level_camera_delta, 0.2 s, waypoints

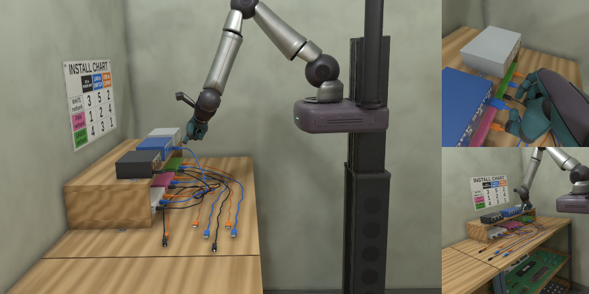R -154 325 1514, -48 87 3, 6 0 100, 9, tips 17 30 106, 18 64 108, 6 43 74, -10 40 66, -22 39 59. Base. Camera 496, -1 22 97, 100 5 0

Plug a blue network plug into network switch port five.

R498506500500501501501t500500500i500500500m500500500r500500500l500500500
